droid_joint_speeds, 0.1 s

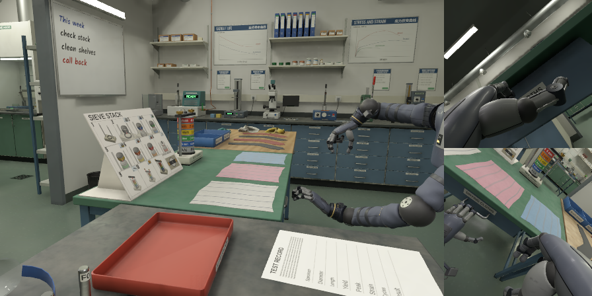R joints 91 57 -83 135 -120 88 -101, 453 -180 903, 0 0 -100, 100 -2 0, 50, tips 15 14 124, 23 79 126, 6 79 126, -10 40 66, -21 39 59. L joints 37 9 -82 64 -74 -71 121, 637 2 691, 93 0 -38, -38 0 -93, 34, tips 109 -34 67, 23 -80 105, 5 -84 111, -14 -78 106, -29 -82 107. Torso joints 562. Base. Camera 621 1261 1150, 26 -95 -18, -97 -26 1

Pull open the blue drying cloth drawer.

[0.00, 0.00, 0.00, 0.00, 0.00, 0.00, 0.00, 0.47, 0.000, 0.000, 0.000, 0.000, 0.000, 0.000, 0.000, 0.000, 0.000, 0.000, 0.000, 0.000, 0.000, 0.000, 0.000, 0.03, -0.02, 0.02, -0.07, 0.01, 0.04, 0.03, 0.65, 0.000, 0.000, 0.000, 0.000, 0.000, 0.000, 0.000, 0.000, 0.000, 0.000, 0.000, 0.000, 0.000, 0.000, 0.000, 0.000, 0.000, 0.000, 0.00]
